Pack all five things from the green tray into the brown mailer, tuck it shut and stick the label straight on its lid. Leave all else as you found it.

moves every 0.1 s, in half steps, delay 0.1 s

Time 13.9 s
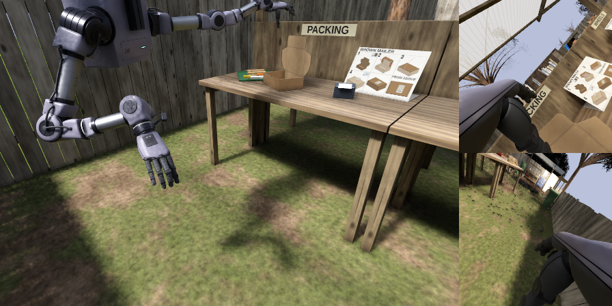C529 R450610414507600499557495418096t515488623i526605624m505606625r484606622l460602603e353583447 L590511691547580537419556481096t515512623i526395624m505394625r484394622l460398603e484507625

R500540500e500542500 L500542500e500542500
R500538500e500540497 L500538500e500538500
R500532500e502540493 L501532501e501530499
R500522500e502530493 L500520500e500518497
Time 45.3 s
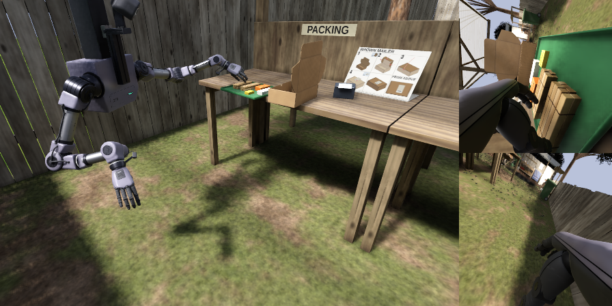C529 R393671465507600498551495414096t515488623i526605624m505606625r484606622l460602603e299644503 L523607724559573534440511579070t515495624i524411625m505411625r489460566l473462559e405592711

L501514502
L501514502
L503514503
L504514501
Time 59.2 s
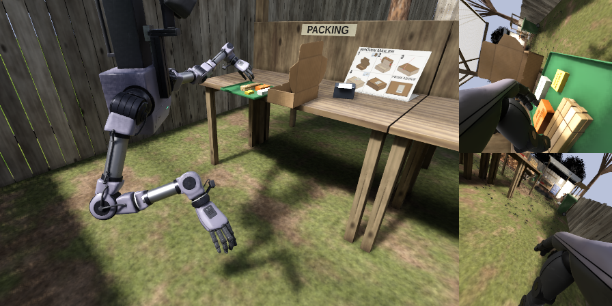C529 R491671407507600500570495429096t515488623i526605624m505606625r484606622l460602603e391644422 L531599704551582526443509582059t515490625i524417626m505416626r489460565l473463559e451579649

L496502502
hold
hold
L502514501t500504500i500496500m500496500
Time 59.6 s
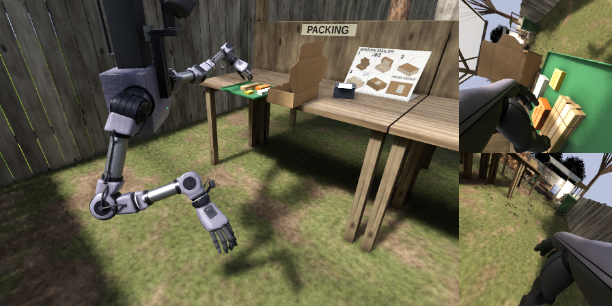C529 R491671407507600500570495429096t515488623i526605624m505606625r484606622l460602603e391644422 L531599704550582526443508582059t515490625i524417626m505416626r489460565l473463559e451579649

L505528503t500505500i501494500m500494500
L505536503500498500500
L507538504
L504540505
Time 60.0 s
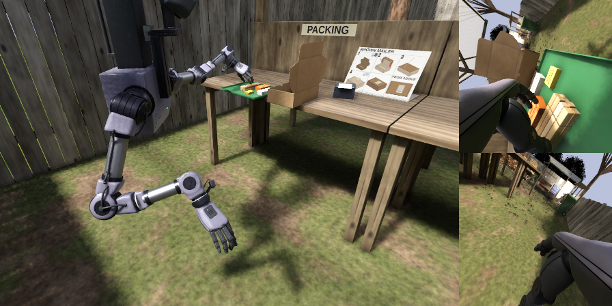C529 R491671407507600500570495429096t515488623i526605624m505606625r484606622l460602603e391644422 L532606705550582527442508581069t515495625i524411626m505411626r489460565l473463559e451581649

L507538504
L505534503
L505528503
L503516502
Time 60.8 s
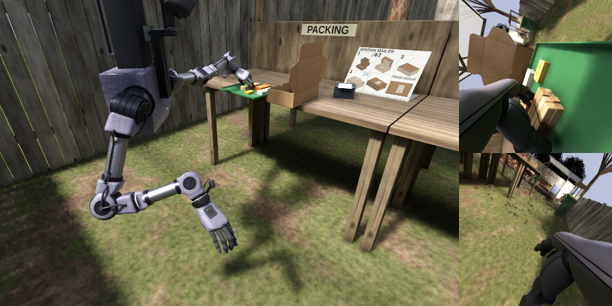C529 R491671407507600500570495429096t515488623i526605624m505606625r484606622l460602603e391644422 L533614706550582527442508581070t515495625i524411626m505411626r489460565l473463559e455582647

hold
Lt500498500i500503500m500503500
Lt500497500i500504500m500505500
Lt500496500i500504500m500505500
Li500504500m500505500
Lt500497500i500505500m500505500
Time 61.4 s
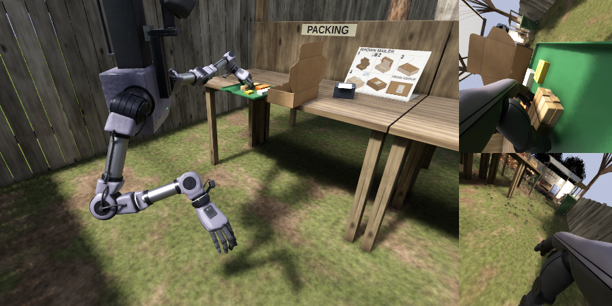C529 R491671407507600500570495429096t515488623i526605624m505606625r484606622l460602603e391644422 L533614706550582527442508581061t515492625i524416626m505416626r489460565l473463559e454582647

Lt500497500i500505500m500505500
Lt500497500i500505500m500505500
Lt500496500i500505500m500506500
Lt500496500i500505500m500502500
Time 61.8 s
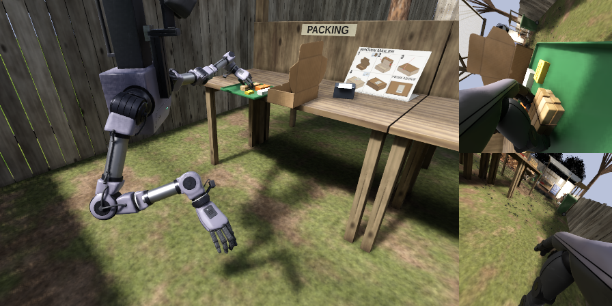C529 R491671407507600500570495429096t515488623i526605624m505606625r484606622l460602603e391644422 L533614706550582527442508581052t515489625i523422626m505422626r489460565l473463559e454582647

Lt500501500i500502500m500500499
Lt501493499i500503499m500504498l500500499
Lt501484498i500506499m500508498r500500497l500500498
Lt501478497i499509499m500510498l500500497
Lm500510498r500500497
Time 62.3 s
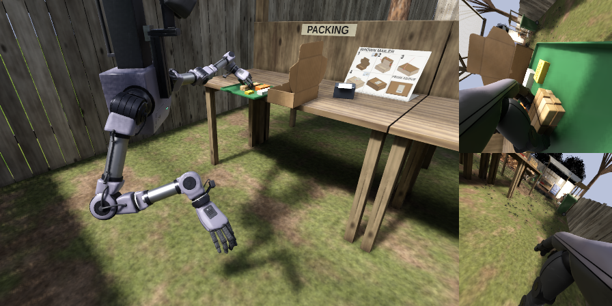C529 R491671407507600500570495429096t515488623i526605624m505606625r484606622l460602603e391644422 L533614706550582527442508581050t515488624i523423625m505423625r489460564l473463558e454582647

L500486500t501479497i499511499m500512498r500500497l500500498
L500460500i499511498l500500498
L513436489498500499500r500500497l500500498
L540422468496500500500
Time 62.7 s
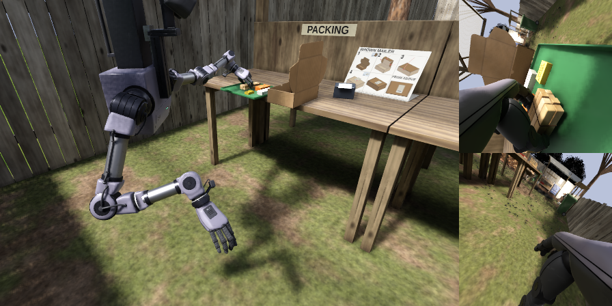C529 R491671407507600500570495429096t515488623i526605624m505606625r484606622l460602603e391644422 L533609706550582527442508581049t515488624i523424625m505424626r489460560l473463555e456580647

L562424446495500501500t502478497r500499497l500499498
L574432430493500503500
L576440424493502503500
L578444421496502502500r500499499l500499498
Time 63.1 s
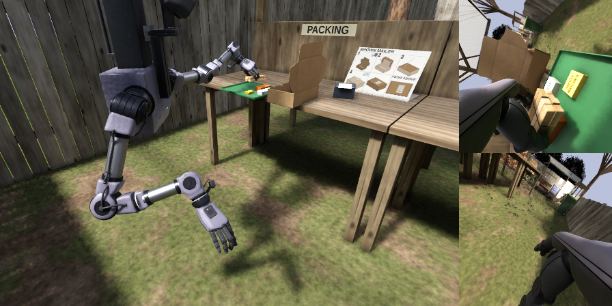C529 R491671407507600500570495429096t515488623i526605624m505606625r484606622l460602603e391644422 L546594693549584523442511581049t515488625i523424625m505424626r488459557l473462553e467577641

L576450420
L579456414502502504500
L580468413
L583480412503500502500
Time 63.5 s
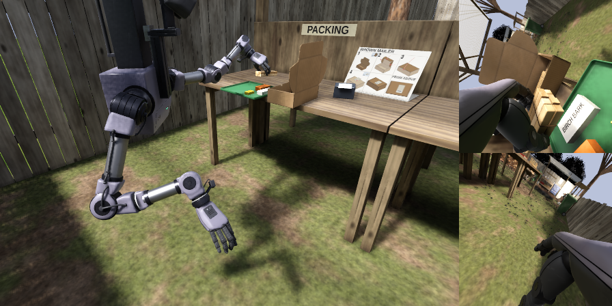C529 R491671407507600500570495429096t515488623i526605624m505606625r484606622l460602603e391644422 L562584675547585522443510582049t515488625i523424625m505424626r488458556l472461551e480575631

L586494414505498499500
L588506415
L588518415500498496500
L586520414500496493500
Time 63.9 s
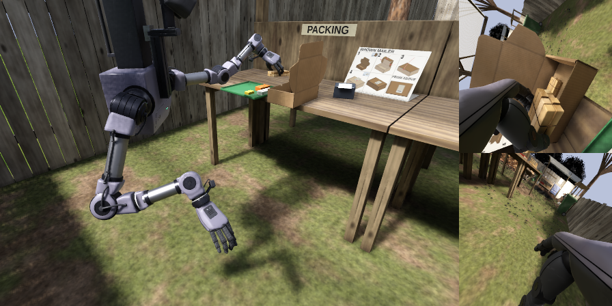C529 R491671407507600500570495429096t515488623i526605624m505606625r484606622l460602603e391644422 L581583656547585525442508581049t515488625i523424625m505424626r488458556l472461551e491575618

L583522415498496492500
L581520411494496490500
L570514418494496490500
L550508439496496491500
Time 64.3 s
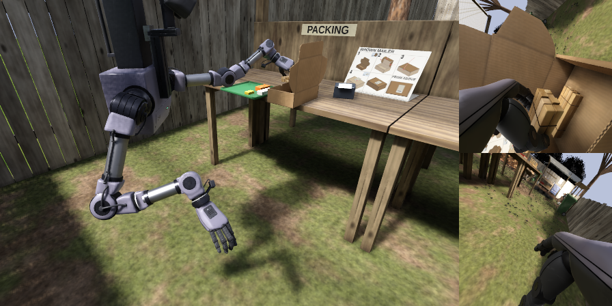C529 R491671407507600500570495429096t515488623i526605624m505606625r484606622l460602603e391644422 L598588637551583524440514579049t515488625i523424625m505424626r488458556l472461551e497577606

L531504463
L514502485499500497500
hold
hold
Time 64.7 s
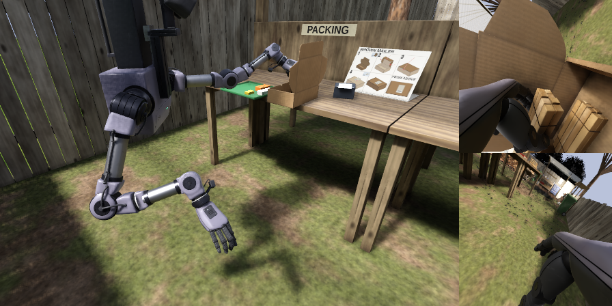C529 R491671407507600500570495429096t515488623i526605624m505606625r484606622l460602603e391644422 L604589630553581524440517578049t515488625i523424625m505424626r488458556l472461551e499577603

hold
L500524500
L500552500
L497568501
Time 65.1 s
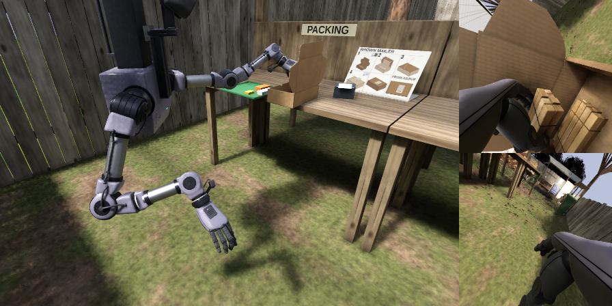C529 R491671407507600500570495429096t515488623i526605624m505606625r484606622l460602603e391644422 L604592630553581524440517578049t515488625i523424625m505424626r488458556l472461551e498581604

L497570501
L499556502
L502538501
L502520501
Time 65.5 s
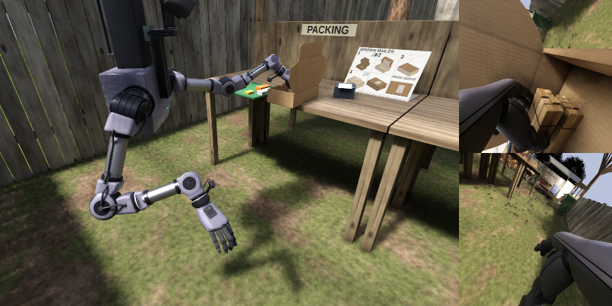C529 R491671407507600500570495429096t515488623i526605624m505606625r484606622l460602603e391644422 L603605630553581524440517578049t515488625i523424625m505424626r488458556l472461551e496589605

hold
hold
hold
Lt501489499i500505499m500506499l500499500
Lt501500500i500501500m500501500l500500499
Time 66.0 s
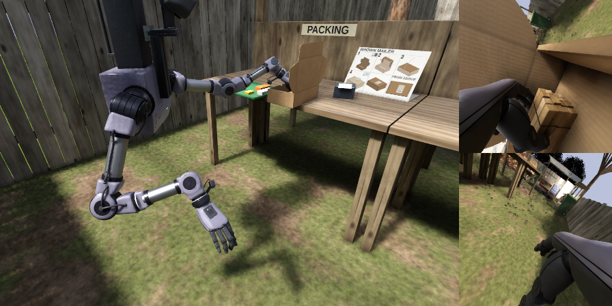C529 R491671407507600500570495429096t515488623i526605624m505606625r484606622l460602603e391644422 L604607630554581524440517578049t515488624i523424625m505424626r488458556l472461551e496590605

Lt500501500i500499500m500499500l500501500
hold
Lt501500500i500499500m500499500
Lt500501500i500499500m500499500l500499500
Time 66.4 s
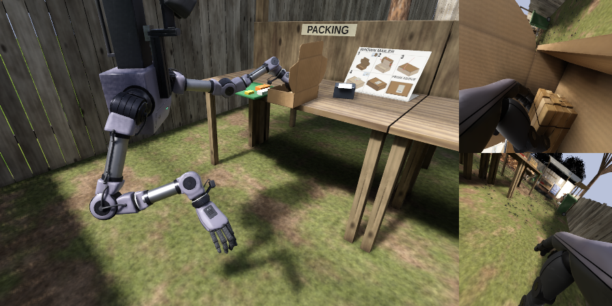C529 R491671407507600500570495429096t515488623i526605624m505606625r484606622l460602603e391644422 L604607630553581524440517578053t515490624i523422625m505422626r488458556l473461551e496590604

Lt500504500i500495500m500496500
Lt500504500i500496500m500496500
Lt500502500i500496500r500501501l500501502
Lt500498500m500498500r500501505l500501504
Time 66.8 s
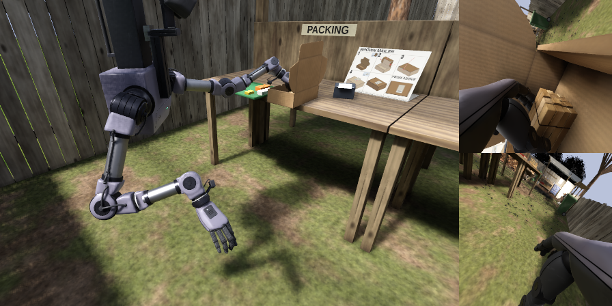C529 R491671407507600500570495429096t515488623i526605624m505606625r484606622l460602603e391644422 L604607630554581524440517578061t515494624i524418625m505418626r488458557l472461551e496590605

L500486500t500497500m500499499r500502506l500502505
L500462500t500497500r500501506l500501505
L500436500r500501505l500500504
L500420500r500500503l500500503
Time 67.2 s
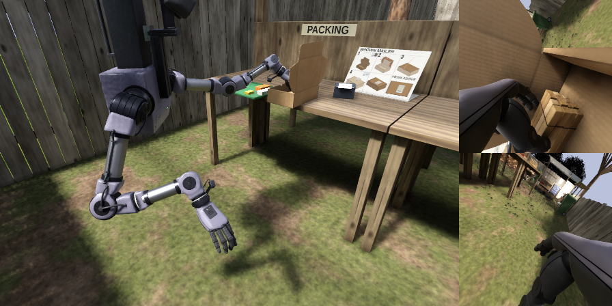C529 R491671407507600500570495429096t515488623i526605624m505606625r484606622l460602603e391644422 L603600630554581523440517578059t515491624i524417625m505417625r489460564l473462558e497586604

L483418513495498504500
L454430538484494511500t500499500r500500501
L428452562478492517500
L411472575477494519500
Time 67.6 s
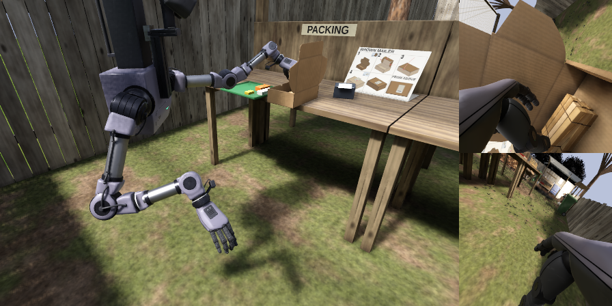C529 R491671407507600500570495429096t515488623i526605624m505606625r484606622l460602603e391644422 L595585637547586518436520574058t515490624i524417625m505417625r489460566l473463559e496577609

L406494576481496517500
L405508574486498512500
L408522573492500509500
L412534573501504505500
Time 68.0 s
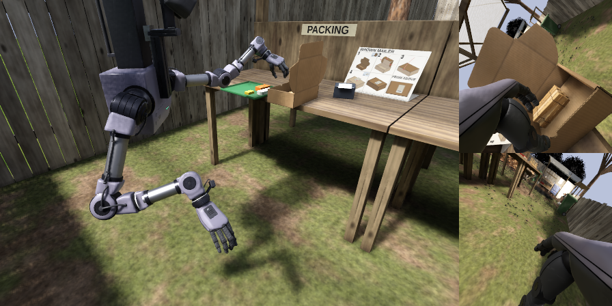C529 R491671407507600500570495429096t515488623i526605624m505606625r484606622l460602603e391644422 L575586653538592509433521571058t515490624i524417625m505417625r489460566l473463559e486581624

L414546577511508502500
L419554573517510499500
L431550561517510499500
L446540547517508499500
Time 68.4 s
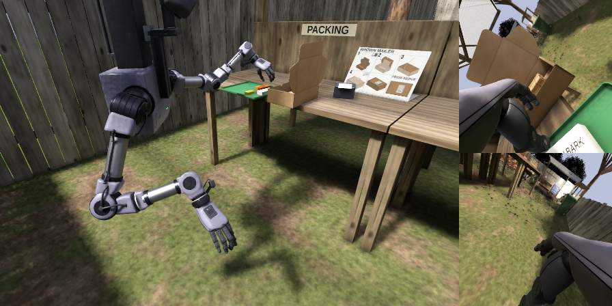C529 R491671407507600500570495429096t515488623i526605624m505606625r484606622l460602603e391644422 L558596669539590517437513577058t515490624i524417625m505417625r489460566l473463559e469589638

L468522530512506500500
L487508513
hold
hold
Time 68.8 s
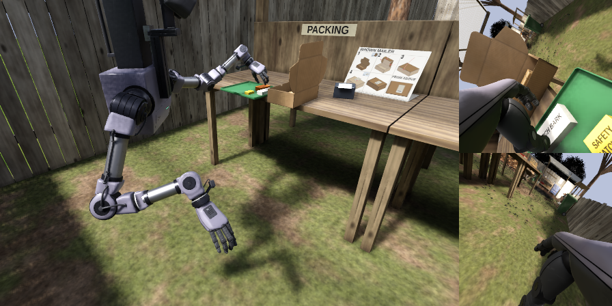C529 R491671407507600500570495429096t515488623i526605624m505606625r484606622l460602603e391644422 L554599673540589520440509579058t515490624i524417625m505417625r489460566l473463559e464590641

hold
L502514501t500504500i500496500m500496500
L503528502
L503538502
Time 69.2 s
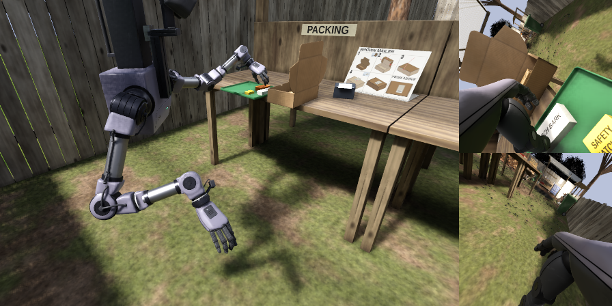C529 R491671407507600500570495429096t515488623i526605624m505606625r484606622l460602603e391644422 L554602674540590520440509579064t515493625i524414626m505414625r489460566l473463559e463591641

L505538503
L505538503
L505538503
L505536503
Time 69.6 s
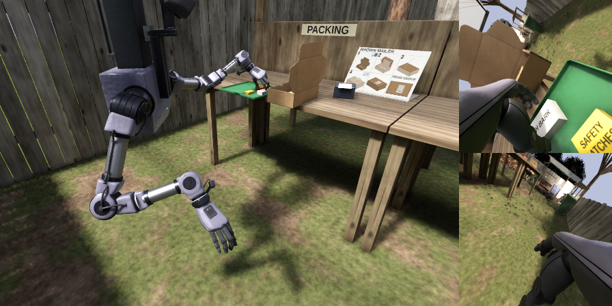C529 R491671407507600500570495429096t515488623i526605624m505606625r484606622l460602603e391644422 L555610674540590520440509579066t515494625i524413625m505413625r489460566l473463559e462594641

L503530502
L502516501
hold
hold
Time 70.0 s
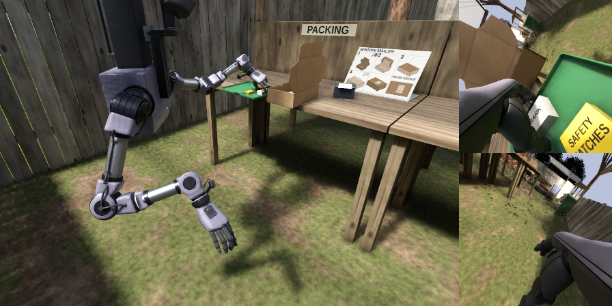C529 R491671407507600500570495429096t515488623i526605624m505606625r484606622l460602603e391644422 L556614674540590520439509579066t515494624i524413625m505413625r489460566l473463559e462595640

hold
Lt500497500i500503500m500503500
Lt500495500i500505500m500505500
Lm500505500
Lt500496500i500505500m500505500
Lt500496500i500505500m500505500
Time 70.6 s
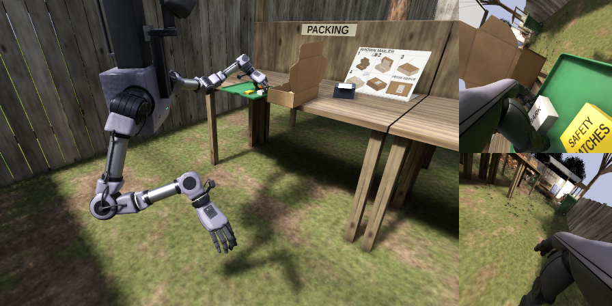C529 R491671407507600500570495429096t515488623i526605624m505606625r484606622l460602603e391644422 L556614674540590520439509579055t515489625i524419625m505418625r489460566l473463559e462595640

Lt500496500i500505500m500505500
Lt500496500i500505500m500505500
Lt500496500i500505500m500505500
Lt501500500i500501500m500500501
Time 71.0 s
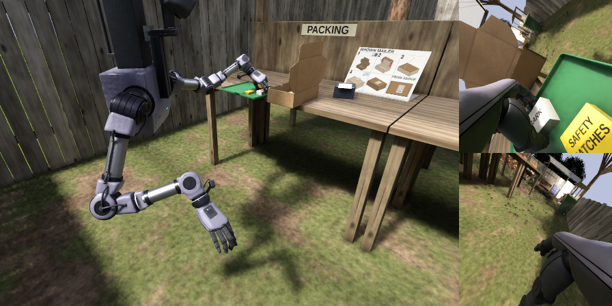C529 R491671407507600500570495429096t515488623i526605624m505606625r484606622l460602603e391644422 L556614674540590520439509579048t515486625i523424626m505424625r489460566l473463559e462595640

Lt501495499i500501499m500501499r500500499
Lt501490499i500503500m500503499r500500497l500500498
Lt500488498i500505499m500505498
L500488500t500489499i500506499r500500497l500500497
